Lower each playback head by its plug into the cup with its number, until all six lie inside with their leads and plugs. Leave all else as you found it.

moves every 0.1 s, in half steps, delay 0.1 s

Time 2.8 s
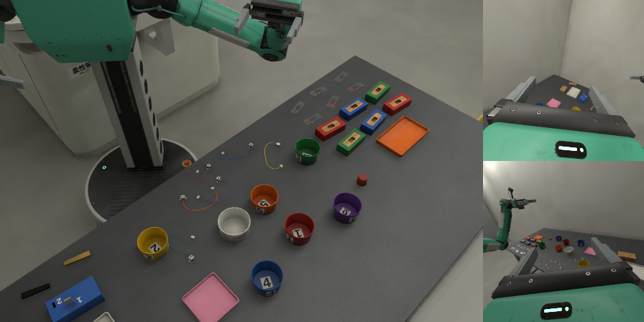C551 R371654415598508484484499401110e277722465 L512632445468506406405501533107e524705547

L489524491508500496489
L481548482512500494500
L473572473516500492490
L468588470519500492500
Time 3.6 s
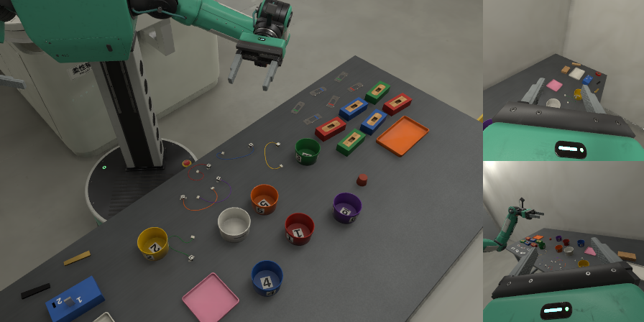C551 R371654415598508484484499401110e277722465 L502663433469531410406501533065e523705552

L469592468521500493490e512476504
L469592468519500492500e516470500
L471592469519500492490e519466492
L471592469521500493500e521462483
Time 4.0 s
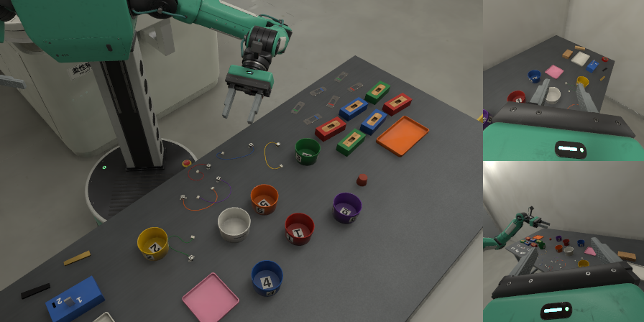C551 R371654415598508484484499401110e277722465 L496684425471546416406501533045e526700552

L471590469521500493490
L469590468519500492500
L471590469519500492491
L472590468521500493500e509484443
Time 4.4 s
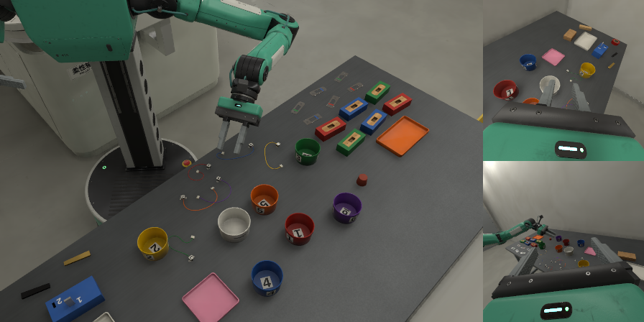C551 R371654415598508484484499401110e277722465 L489704417474560424406501533026e531692545

L472588465521500493500e494520434
L465582460519498492500
L456574452519498492500
L448564443519500492500
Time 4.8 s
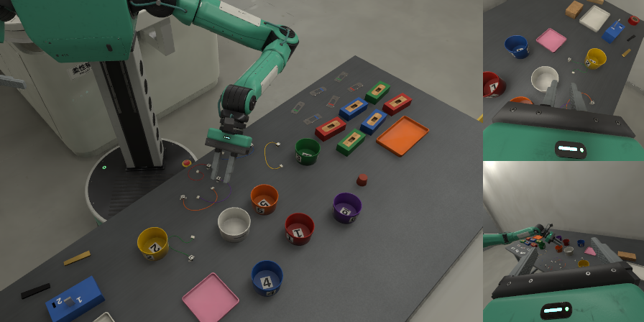C551 R371654415598508484484499401110e277722465 L482723407477572434406500533026e526700529

L443554437519500492500
L441552436521500493500
L446560442521500493500
L458566454519500492500
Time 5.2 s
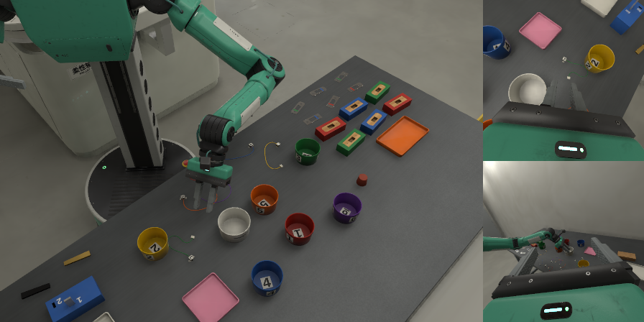C551 R371654415598508484484499401110e277722465 L469737393481582447406500534026e514712507

L469568468519500492500
L481556482515498494500
L489538491508498496500
L497518498504500498500
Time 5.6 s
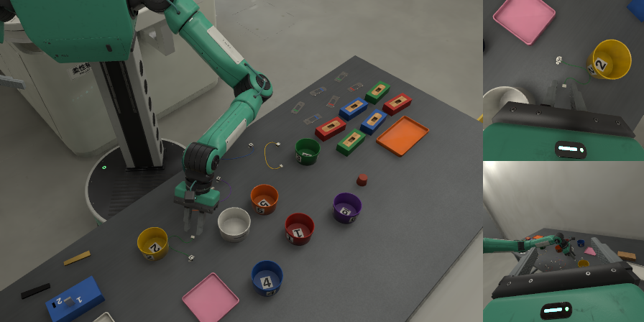C551 R371654415598508484484499401110e277722465 L465749388484588456406500534026e507715499

hold
L499498502
hold
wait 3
L500496503
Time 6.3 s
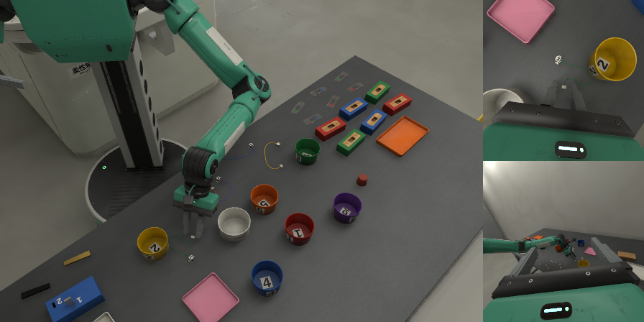C551 R371654415598508484484499401110e277722465 L464750387485589457406500534026e506716498

L499494504
hold
hold
L499498502500500500491
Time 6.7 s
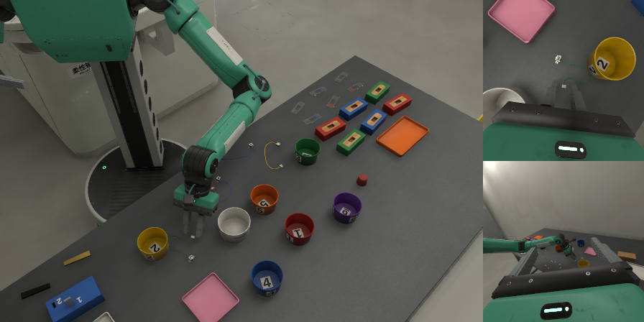C551 R371654415598508484484499401110e277722465 L464750388485589457406500534026e506716498

L497500500
L496504499
L494506498
L494508498
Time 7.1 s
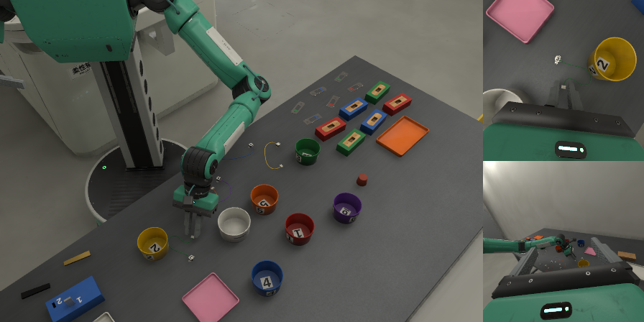C551 R371654415598508484484499401110e277722465 L464751387485589457406500534017e506716498

L494508498
L496508499
L497508500
L498508503
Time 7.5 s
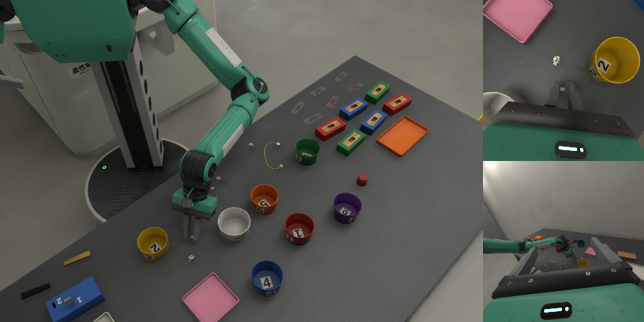C551 R371654415598508484484499401110e277722465 L463753387485589457406500534017e505717497

L498508503
L499508502
L499510502
L499510502
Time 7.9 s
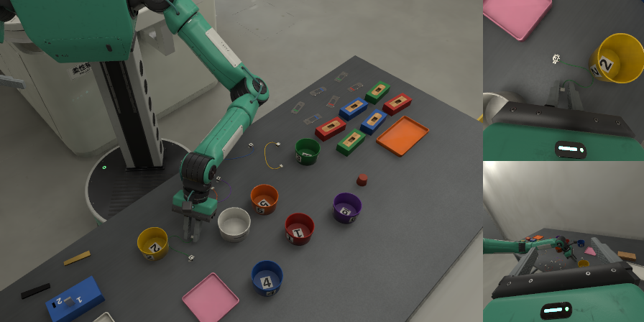C551 R371654415598508484484499401110e277722465 L463755387485589457406500534017e504718497

L499498502
hold
hold
hold
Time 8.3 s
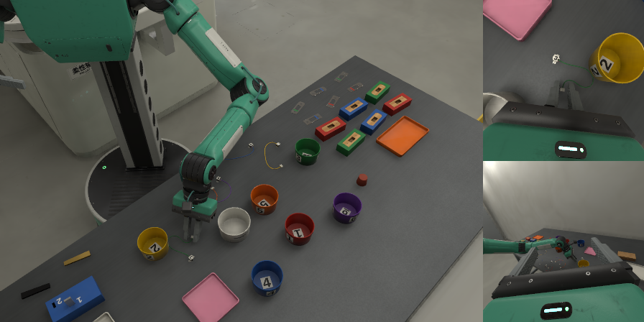C551 R371654415598508484484499401110e277722465 L463755387485589457406500534017e504718497

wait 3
L500498503501500498483
hold
L499496502500500500500
hold
hold
L499498502
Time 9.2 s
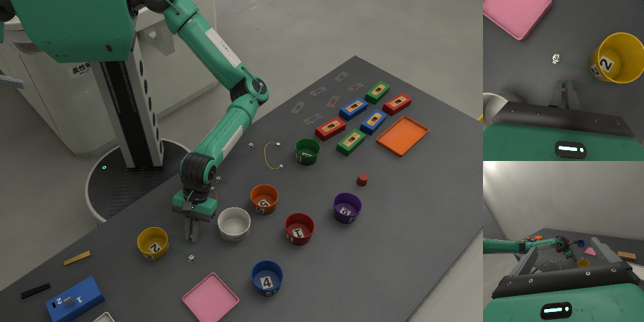C551 R371654415598508484484499401110e277722465 L463755387485589458406500534009e504717497

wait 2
L500478500
L500454497
L499424489
L497404478500498500500
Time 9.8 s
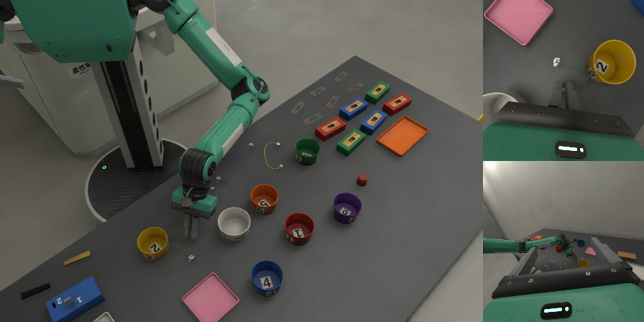C551 R371654415598508484484499401110e277722465 L463749386485589458406500534009e505716496

L500396464500494500500
L501398457500488500500
L502396456500482500500
L504396463498478499500
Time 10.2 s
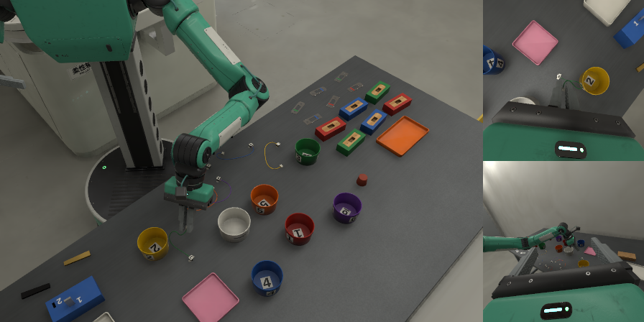C551 R371654415598508484484499401110e277722465 L463727378487589457404500528009e504709486

L507392475498476499500
L512390492498476499500e485462458
L521394512498476499500
L529404531497476500500
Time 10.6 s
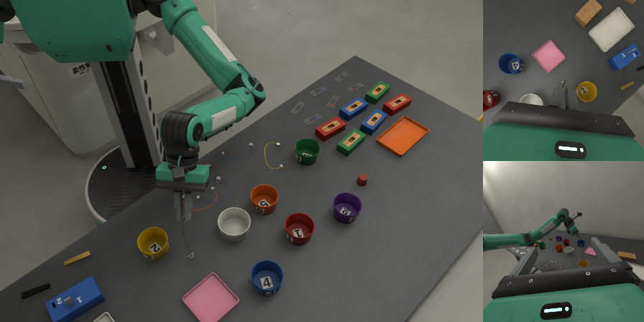C551 R371654415598508484484499401110e277722465 L466701374496589455400500509009e501698474

L547426553497476500500
L564454571500476500500e553474542
L572480580500478500500e567476566
L575496585500478500500
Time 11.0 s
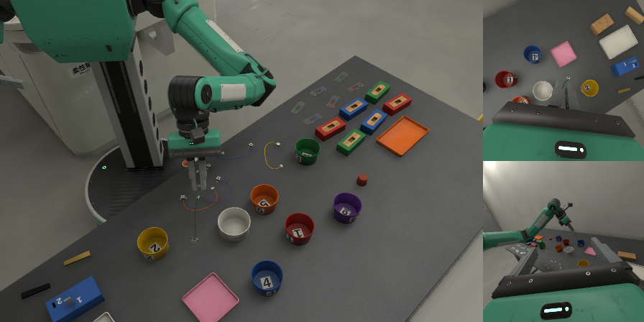C551 R371654415598508484484499401110e277722465 L479690387505588453400501491009e512692483

L574502587500476500500
L572502586500476500500
L572504583500478500500
L574504584500478500500
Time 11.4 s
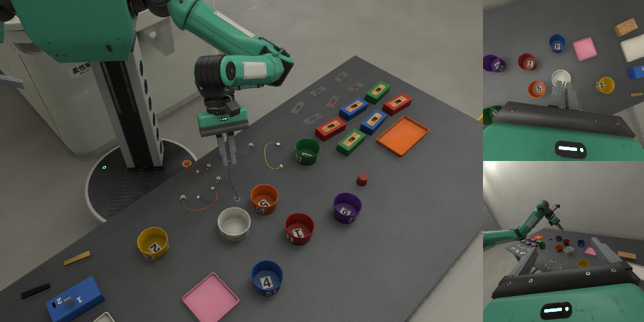C551 R371654415598508484484499401110e277722465 L494691403512588454403500475009e521691498

L574502584501476498500
L571502584501476498500
L564502577500480500500e532454595
L556500568500482500500e527440591
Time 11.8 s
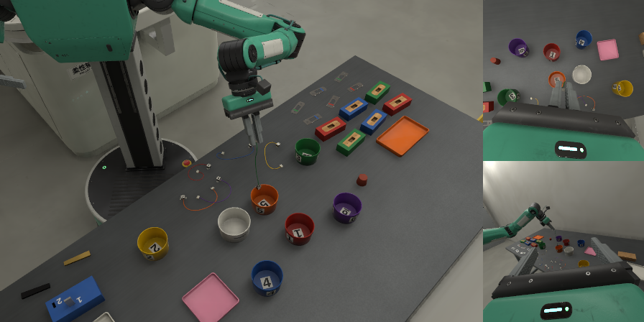C551 R371654415598508484484499401110e277722465 L510692421520588457409501459009e532683520

L548500559500484500500e526394590
L535498543500488500500e520356577
L522498530500494500500e503330554
L519498528500494500500e485320539
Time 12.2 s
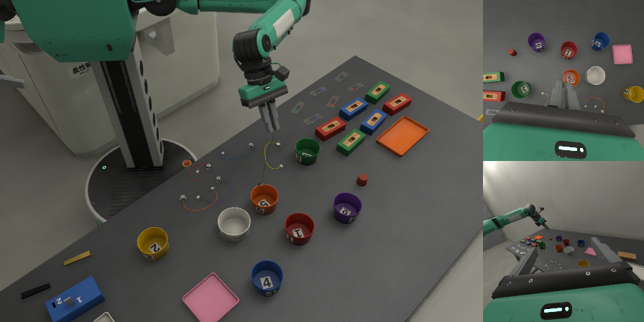C551 R371654415598508484484499401110e277722465 L520693432525588459414501449009e537650542

L520496529500492500500e481374531
L522496530500494500500e487444526
L522498530499494502500
L536500544500488500500
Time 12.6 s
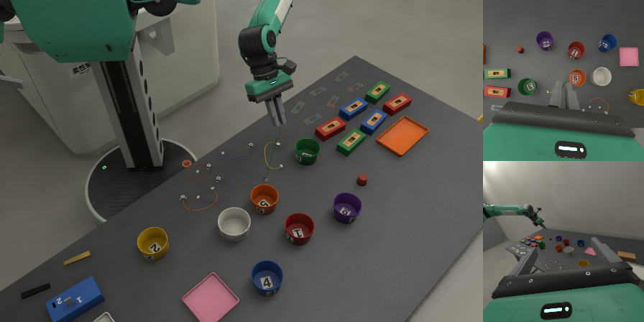C551 R371654415598508484484499401110e277722465 L524693437527588460416501445009e534632547

L558500569500482500500
L566498581500478500500
L563498581498476499500
L555500569498476499500
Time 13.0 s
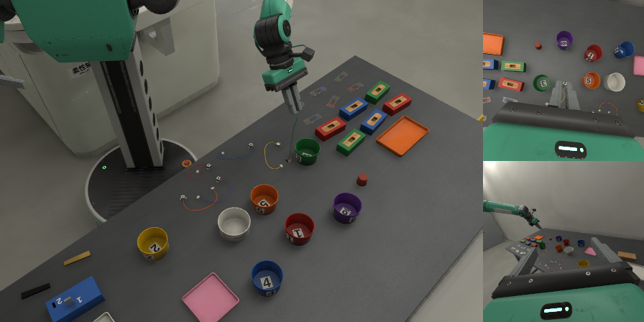C551 R371654415598508484484499401110e277722465 L538693452533588464426500433009e526616561

L549500557500476500500
L540500547501476498500
L531498538501476498500
L520498529500480500500
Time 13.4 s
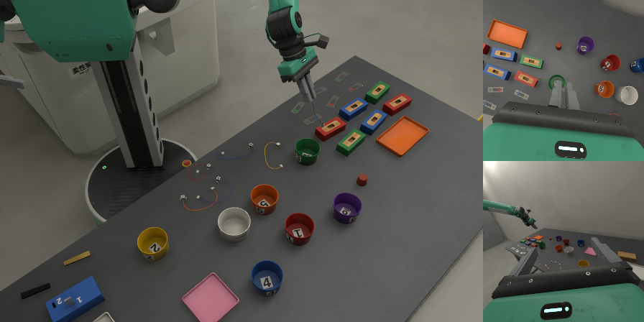C551 R371654415598508484484499401110e277722465 L547694462538587470438500422009e523612566

L512496520498486499500
L506498512
hold
hold
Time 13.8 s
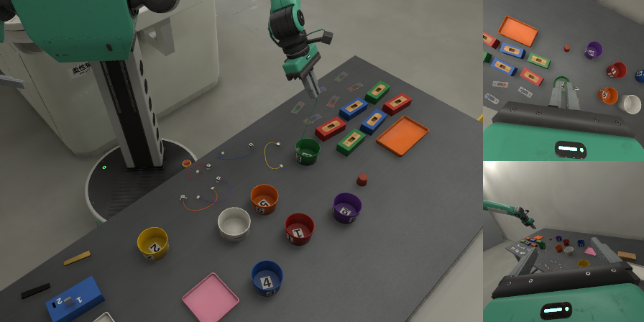C551 R371654415598508484484499401110e277722465 L550694465541587473445500417009e522610567

hold
hold
hold
L496496502
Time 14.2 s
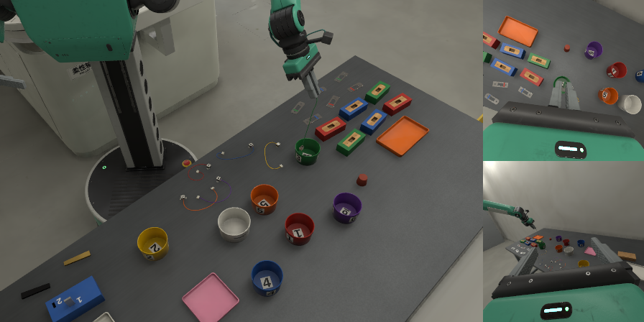C551 R371654415598508484484499401110e277722465 L550694465541587473445500417009e522610567

hold
hold
L496498502
hold
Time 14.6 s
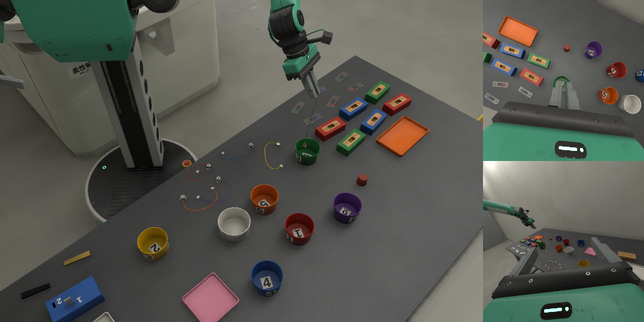C551 R371654415598508484484499401110e277722465 L550694465541587473445500417009e522610567

hold
hold
hold
hold
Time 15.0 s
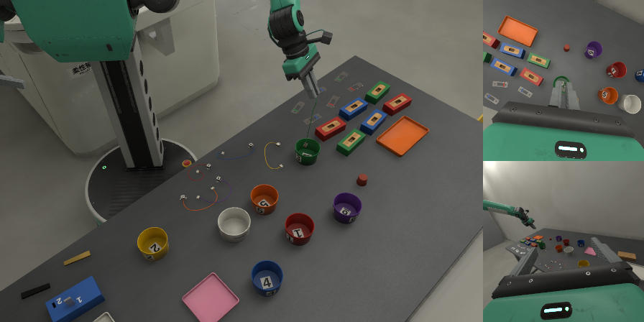C551 R371654415598508484484499401110e277722465 L550694465541587473445500417009e522610567

hold
hold
hold
hold
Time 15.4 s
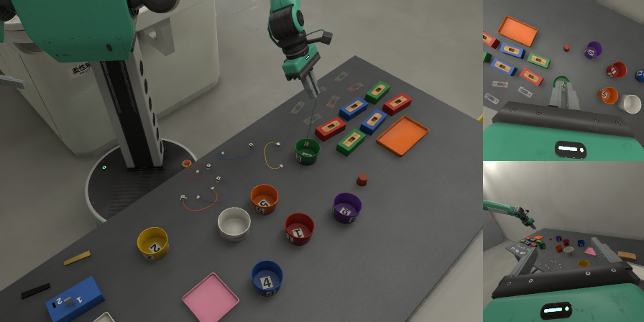C551 R371654415598508484484499401110e277722465 L550694465541587473445500417009e522610567

hold
hold
hold
hold
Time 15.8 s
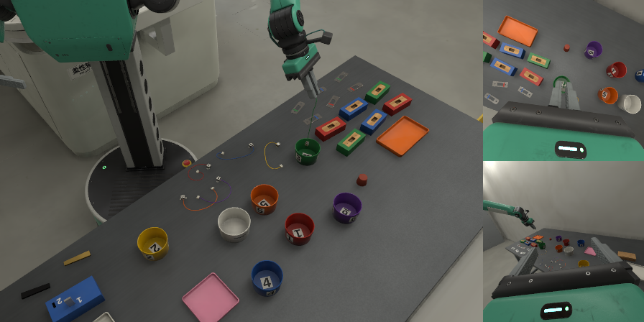C551 R371654415598508484484499401110e277722465 L550694465541587473445500417009e522610567

hold
hold
hold
hold
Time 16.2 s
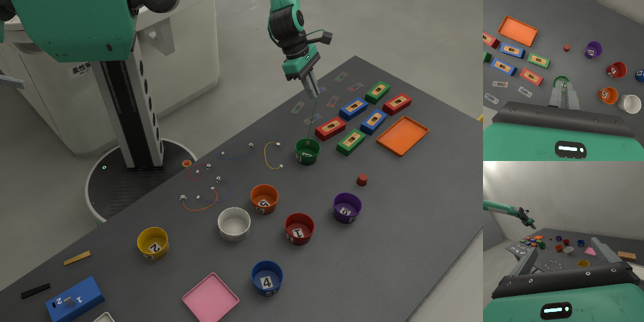C551 R371654415598508484484499401110e277722465 L550694465541587473445500417009e522610567

hold
hold
hold
hold
